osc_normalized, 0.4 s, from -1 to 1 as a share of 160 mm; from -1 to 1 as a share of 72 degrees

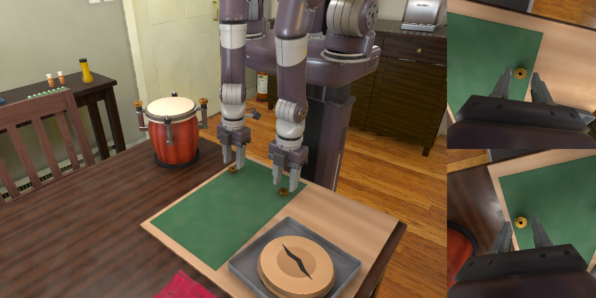R 324 19 53, 1 0 -100, -11 99 0, 42. L 296 199 53, 0 0 -100, -11 99 0, 42. Base. Camera 895 634 597, -56 -65 -51, -75 67 -3

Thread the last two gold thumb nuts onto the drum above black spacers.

[0.004, -0.006, 0.000, 0.000, 0.000, 0.000, 0.11, 0.004, -0.006, 0.000, 0.000, 0.000, 0.000, 0.11, 0.000, 0.000, 0.000]
